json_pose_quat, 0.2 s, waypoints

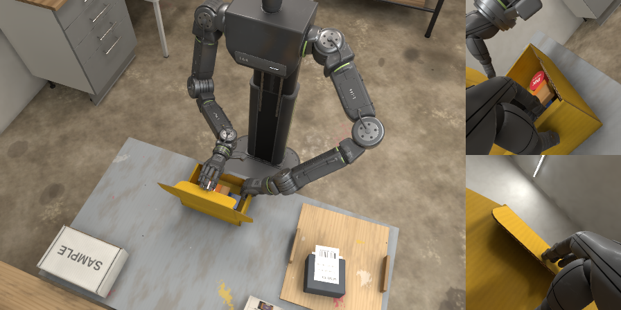R 551 0 1016, 86 4 -51, 50 7 86, 81, tips 13 -11 103, 18 83 106, 4 90 106, -10 90 102, -24 87 86. L 478 115 918, 14 -13 -98, -3 99 -14, 4, tips 13 -27 104, 18 -43 105, 2 -44 105, -10 -45 101, -23 -46 92. Base. Camera 1016 301 2109, -48 -22 -85, -40 91 -1
{"right": {"position": [0.551, 0.000, 1.016], "rotation": [0.352, 0.586, 0.640, 0.351], "gripper": 0.081, "thumb": [0.013, -0.011, 0.103], "index": [0.018, 0.083, 0.106], "middle": [0.004, 0.090, 0.106], "ring": [-0.010, 0.090, 0.102], "little": [-0.024, 0.087, 0.086]}, "left": {"position": [0.478, 0.115, 0.918], "rotation": [0.070, -0.019, 0.995, -0.068], "gripper": 0.004, "thumb": [0.013, -0.027, 0.104], "index": [0.018, -0.043, 0.105], "middle": [0.002, -0.044, 0.105], "ring": [-0.010, -0.045, 0.101], "little": [-0.023, -0.046, 0.092]}, "base": [0.000, 0.000, 0.000]}

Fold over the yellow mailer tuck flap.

{"right": {"position": [0.553, 0.000, 1.011], "rotation": [0.333, 0.596, 0.652, 0.330], "gripper": 0.080, "index": [0.017, 0.087, 0.105], "little": [-0.024, 0.088, 0.086]}, "left": {"position": [0.478, 0.115, 0.915], "rotation": [0.068, -0.020, 0.995, -0.068], "gripper": 0.000, "thumb": [0.017, -0.054, 0.092], "index": [0.016, -0.028, 0.097], "middle": [0.004, -0.037, 0.101], "ring": [-0.010, -0.041, 0.100], "little": [-0.023, -0.044, 0.091]}}
